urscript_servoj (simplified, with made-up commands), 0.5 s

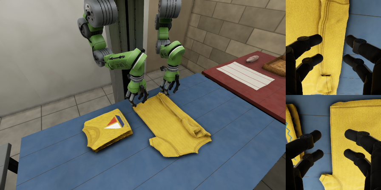R joints -14 -58 75 97 118 151 38, 312 -141 102, 1 0 -100, -6 100 0, 35, tips 18 -26 146, 18 26 147, -18 26 147, -18 -26 147. L joints -28 -51 75 91 56 -146 -1, 330 76 100, 7 0 -100, -6 100 0, 35, tips 19 25 147, 18 -25 147, -18 -25 147, -18 25 147. Torso joints 712. Base. Camera 762 -388 612, -63 40 -67, 51 86 2
right: servoj([-0.2432, -1.0052, 1.3093, 1.6936, 2.0513, 2.6289, 0.6604])
right: rq_move(183)
right: set_thumb([0.018, -0.026, 0.146])
right: set_index([0.018, 0.026, 0.147])
right: set_middle([-0.018, 0.026, 0.147])
right: set_ring([-0.018, -0.026, 0.147])
left: servoj([-0.4824, -0.8899, 1.3116, 1.5846, 0.9825, -2.5408, -0.0215])
left: rq_move(184)
left: set_thumb([0.019, 0.025, 0.147])
left: set_index([0.018, -0.025, 0.147])
left: set_middle([-0.018, -0.025, 0.147])
left: set_ring([-0.018, 0.025, 0.147])
set_torso([0.712])
set_base([0.000, 0.000, 0.0000])

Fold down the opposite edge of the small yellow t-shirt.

right: servoj([-0.2400, -1.0432, 1.3153, 1.7143, 2.0499, 2.6318, 0.6556])
right: set_thumb([0.018, -0.025, 0.146])
right: set_middle([-0.018, 0.025, 0.147])
right: set_ring([-0.018, -0.025, 0.146])
left: servoj([-0.4755, -0.8762, 1.3037, 1.5892, 0.9972, -2.5612, -0.0132])
left: set_index([0.018, -0.026, 0.147])
set_torso([0.710])
set_base([0.000, 0.000, 0.0001])
